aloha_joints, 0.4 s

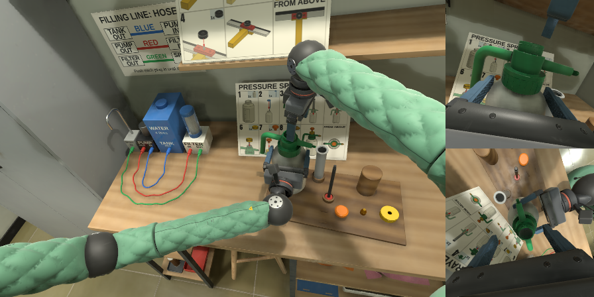R joints 73 52 -80 94 82 -83 -36, 831 -338 301, 2 9 -100, -97 23 0, 93. L joints 31 -9 -64 70 -66 -62 -91, 822 -315 185, 100 0 1, 0 -100 1, 103. Torso joints 940. Base. Camera 276 -404 842, 59 35 -73, 31 -93 -19
[0.547, -0.158, -1.109, 1.213, -1.153, -1.080, -1.592, 0.94, 1.273, 0.914, -1.400, 1.636, 1.431, -1.441, -0.630, 0.85, 0.940, 0.000, 0.000, 0.000]

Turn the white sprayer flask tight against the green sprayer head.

[0.543, -0.155, -1.108, 1.215, -1.145, -1.079, -1.596, 1.00, 1.172, 0.997, -1.315, 1.495, 1.603, -1.274, -0.940, 0.48, 0.939, 0.000, 0.000, 0.001]
